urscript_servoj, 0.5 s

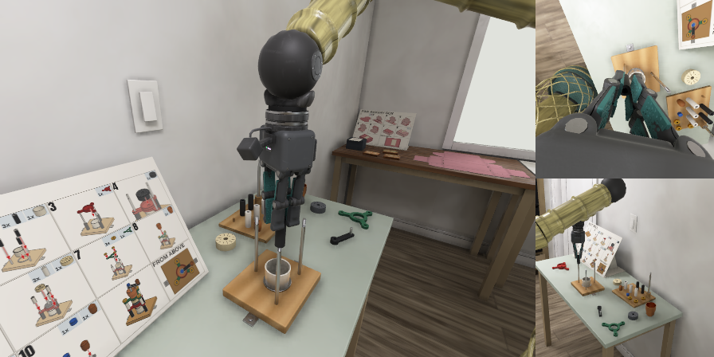R joints 116 30 46 102 -71 -57 31, 744 -125 219, 0 0 -100, 46 -89 0, 14. Torso joints 749. Base. Camera 769 244 423, 0 -94 -35, -100 -1 3
servoj([2.0326, 0.5152, 0.7956, 1.7888, -1.2316, -0.9956, 0.5340])
rq_move(224)
set_torso([0.749])
set_base([0.000, 0.000, 0.0000])

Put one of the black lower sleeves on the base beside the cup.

servoj([2.0121, 0.5151, 0.7982, 1.7842, -1.2507, -0.9893, 0.5418])
rq_move(236)
set_base([0.000, 0.000, 0.0003])
